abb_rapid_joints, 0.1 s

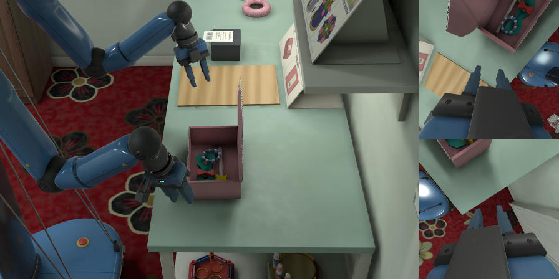R joints 17 17 112 14 -113 -79, 543 -308 195, 31 13 -94, 90 -37 24, 35. L joints 1 23 105 12 -113 -65, 581 186 200, 23 -18 -96, -92 -36 -16, 37. Torso joints 726. Base. Camera 652 -1314 1279, -2 75 -66, 100 0 -3
T_ROB_R: MoveAbsJ [17.3,17.1,112.0,13.9,-113.2,-79.4], vmax, fine, tool0;
T_ROB_R: g_MoveTo 34.5;
T_ROB_L: MoveAbsJ [1.3,22.6,104.9,11.7,-113.5,-64.8], vmax, fine, tool0;
T_ROB_L: g_MoveTo 37.4;
Set_torso [726.1];
Set_base [0.0,0.0,0.0];

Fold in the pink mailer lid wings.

T_ROB_R: MoveAbsJ [12.6,23.7,104.8,14.5,-113.2,-78.2], vmax, fine, tool0;
T_ROB_L: MoveAbsJ [1.7,29.5,96.8,13.5,-113.4,-69.1], vmax, fine, tool0;
T_ROB_L: g_MoveTo 34.8;
Set_base [-0.2,-0.1,0.0];
